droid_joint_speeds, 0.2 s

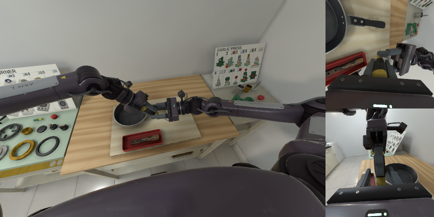R joints 68 66 -99 117 -1 26 -120, 437 -26 197, 16 97 -18, 99 -16 0, 52. L joints 99 41 -104 109 -42 24 -23, 439 -21 196, -11 -66 -74, -12 -73 67, 30. Torso joints 731. Base. Camera 128 -15 633, 59 -11 -80, -19 -98 0

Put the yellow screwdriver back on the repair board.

[0.00, -0.01, 0.00, -0.01, 0.00, 0.00, 0.01, 0.89, 0.00, 0.00, 0.00, 0.00, 0.00, 0.00, 0.00, 1.00, 0.000, 0.000, 0.000, 0.00]
